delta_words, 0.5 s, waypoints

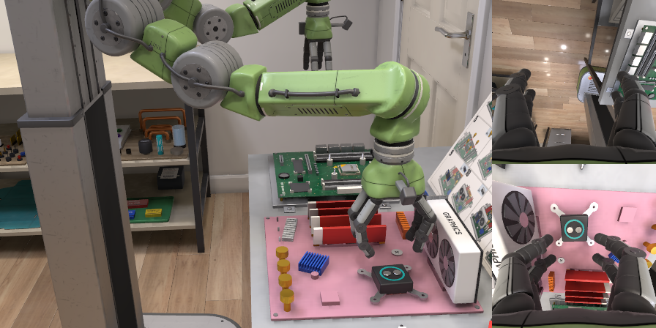R 214 512 819, 3 100 0, -100 3 -7, 62, tips 18 -39 147, 18 39 147, -18 39 147, -18 -39 147. L 174 419 1533, 0 100 0, 6 0 -100, 126, tips 18 74 147, 18 -74 147, -18 -74 147, -18 74 147. Base. Camera 588, -2 41 91, 100 4 0

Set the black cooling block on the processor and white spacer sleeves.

R right 1 down 17 near 19 ccw 1 open 1t500500500i500500500m500500500r500500500 L right 0 B500500500
